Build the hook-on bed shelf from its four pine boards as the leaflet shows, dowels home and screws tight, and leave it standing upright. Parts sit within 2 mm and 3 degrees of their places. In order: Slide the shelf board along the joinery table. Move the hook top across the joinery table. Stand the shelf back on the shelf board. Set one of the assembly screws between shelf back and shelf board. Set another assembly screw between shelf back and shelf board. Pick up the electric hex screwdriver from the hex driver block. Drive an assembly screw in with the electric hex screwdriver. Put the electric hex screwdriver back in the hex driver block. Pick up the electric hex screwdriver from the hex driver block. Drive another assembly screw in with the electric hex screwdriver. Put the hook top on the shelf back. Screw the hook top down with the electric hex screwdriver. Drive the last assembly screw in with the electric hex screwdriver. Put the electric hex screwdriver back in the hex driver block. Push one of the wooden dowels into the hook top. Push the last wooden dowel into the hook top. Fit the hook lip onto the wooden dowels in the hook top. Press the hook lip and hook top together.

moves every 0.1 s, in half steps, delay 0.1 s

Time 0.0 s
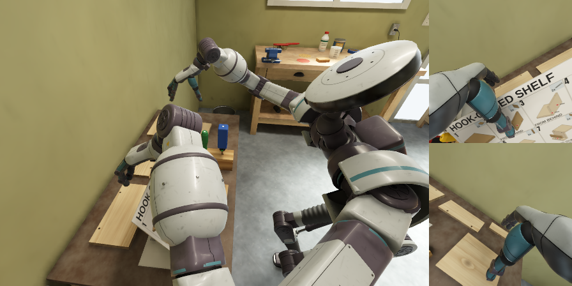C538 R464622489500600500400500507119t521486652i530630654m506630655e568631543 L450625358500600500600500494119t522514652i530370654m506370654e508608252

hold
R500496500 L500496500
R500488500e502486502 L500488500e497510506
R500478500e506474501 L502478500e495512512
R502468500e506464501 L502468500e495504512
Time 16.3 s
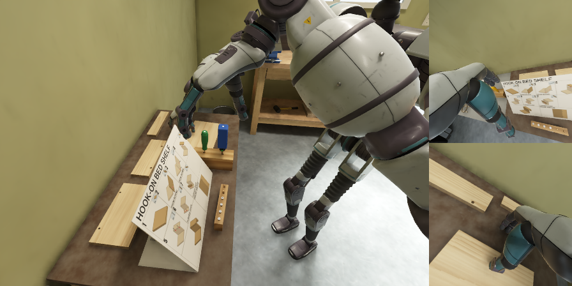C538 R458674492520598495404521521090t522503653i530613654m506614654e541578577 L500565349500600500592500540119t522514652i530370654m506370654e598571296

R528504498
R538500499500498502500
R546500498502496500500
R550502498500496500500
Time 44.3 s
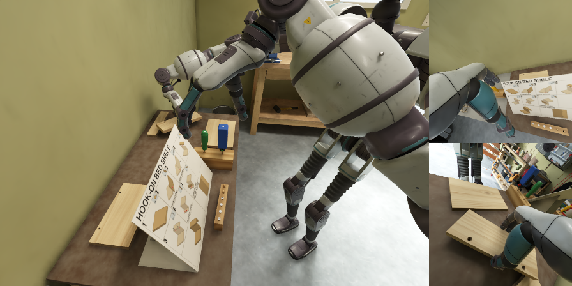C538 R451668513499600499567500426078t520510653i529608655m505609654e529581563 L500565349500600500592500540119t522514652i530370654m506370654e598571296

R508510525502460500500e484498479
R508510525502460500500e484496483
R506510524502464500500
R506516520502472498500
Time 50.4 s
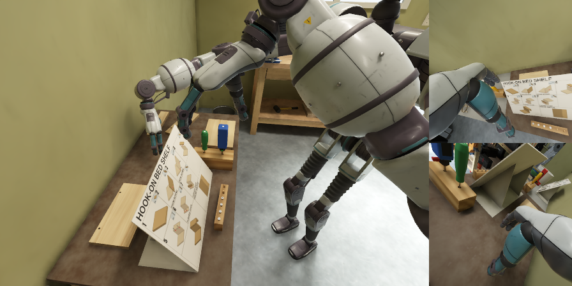C538 R432661447498599511519511402108t521494653i530622655m506622654e512583531 L500565349500600500592500540119t522514652i530370654m506370654e598571296

R471496398501536506500e483496441
R471498402503532506500
R476506408502526504500
R481516417500518504500
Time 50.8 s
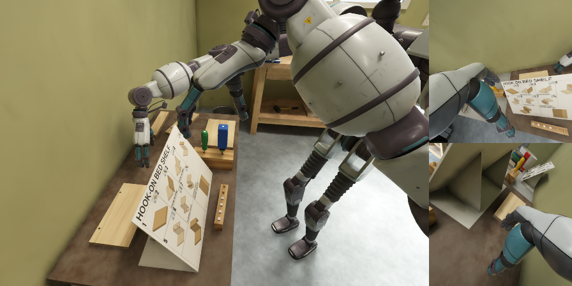C538 R425661423499599513493513401108t521494653i530622655m506622654e508582513 L500565349500600500592500540119t522514652i530370654m506370654e598571296

R483522427500510504500
R489526441500506504500
R493526448
R495520462
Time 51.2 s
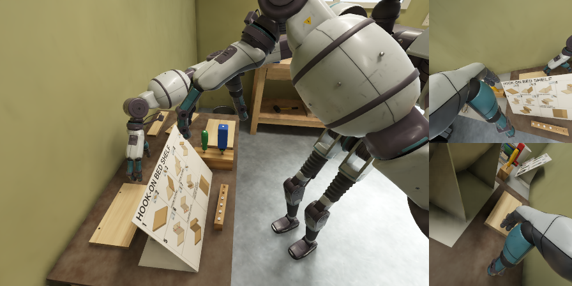C538 R423665411499599513487513402108t521494653i530622655m506622654e507584502 L500565349500600500592500540119t522514652i530370654m506370654e598571296

R498514476
R497508488
hold
hold
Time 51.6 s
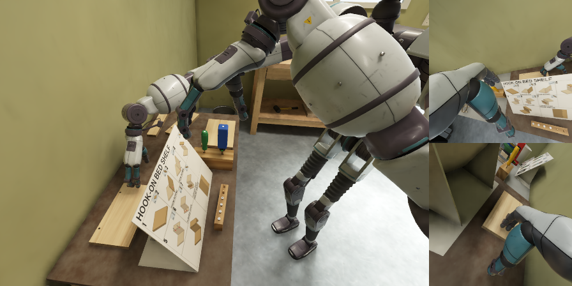C538 R422668406498599513487513402108t521494653i530622655m506622654e507586495 L500565349500600500592500540119t522514652i530370654m506370654e598571296

hold
R502504500
R502506500
R500510500e498498496
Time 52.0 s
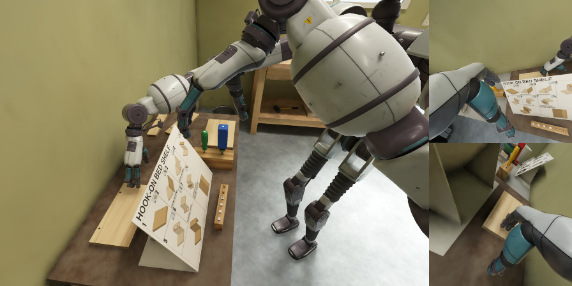C538 R422668406498599513487513402108t521494653i530622655m506622654e507586495 L500565349500600500592500540119t522514652i530370654m506370654e598571296

R498514500
R500518500
R500520500
R500514500
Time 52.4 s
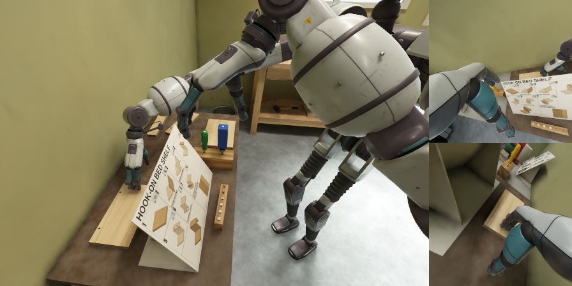C538 R422672406498599513487513402108t521494653i530622655m506622654e507587493 L500565349500600500592500540119t522514652i530370654m506370654e598571296

R500510500
R500512500
Rm499500501
hold
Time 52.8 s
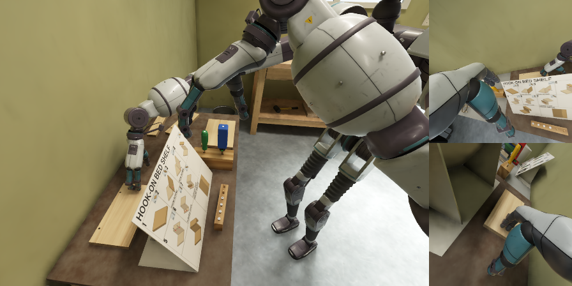C538 R422672406498599512487511401107t521494653i530621655m506621654e508588493 L500565349500600500592500540119t522514652i530370654m506370654e598571296

Ri500501500m499501501
hold
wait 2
R498508504m500503501
R499508512
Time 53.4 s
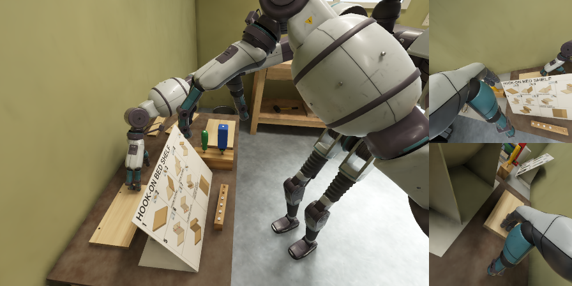C538 R422672406497599511487511401107t521494653i530622655m506620654e508588494 L500565349500600500592500540119t522514652i530370654m506370654e598571296

R502508520
R502510528
R503510536
R504510540m500494501
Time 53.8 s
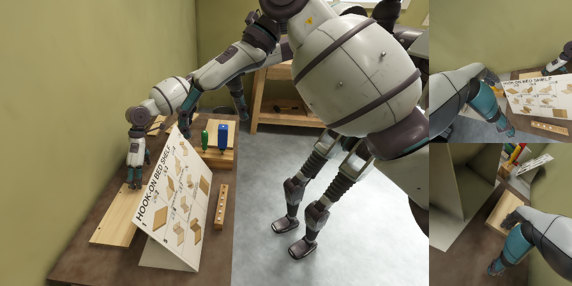C538 R423672410497599511487511401111t521494653i530622655m506628654e508588499 L500565349500600500592500540119t522514652i530370654m506370654e598571296

R503510538m500493501
R503510534m500492501
R503510530m500492501
R502504518m500497500
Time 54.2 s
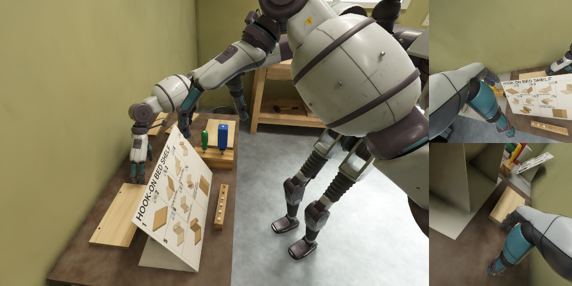C538 R424673417498599512487512402107t521494653i530622655m506621655e509589505 L500565349500600500592500540119t522514652i530370654m506370654e598571296

R499496510m500501499
hold
hold
hold
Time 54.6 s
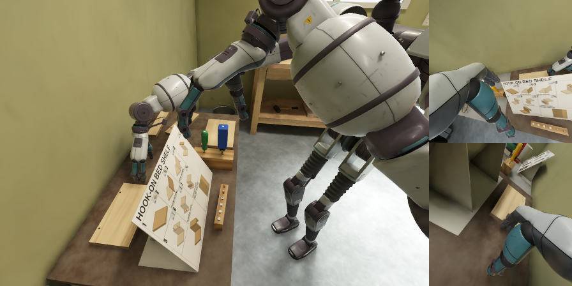C538 R423673419498599513487513402107t521494653i530622655m506621654e508589506 L500565349500600500592500540119t522514652i530370654m506370654e598571296

hold
hold
hold
R502496502
R502488502
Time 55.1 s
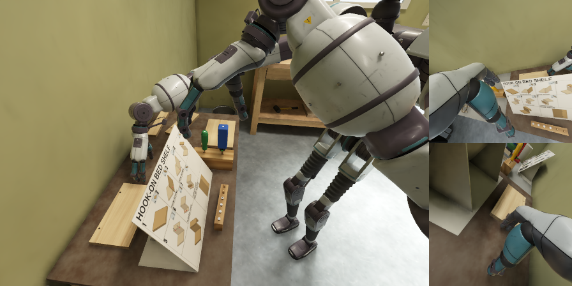C538 R423673419498599513487513402107t521494653i530622655m506622654e508588506 L500565349500600500592500540119t522514652i530370654m506370654e598571296

R500474504e493480511
R500462500504500498500
R497448488516502495500
R495442470525502492500
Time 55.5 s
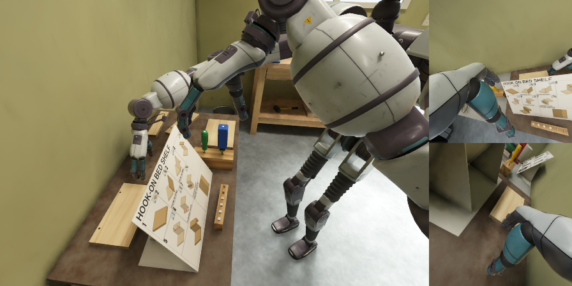C538 R423666419499599516487515402108t521494653i530622655m506622654e507583506 L500565349500600500592500540119t522514652i530370654m506370654e598571296

R494438458531502491500
R494442458533504491500
R495450464530504493500
R496458472524502496500
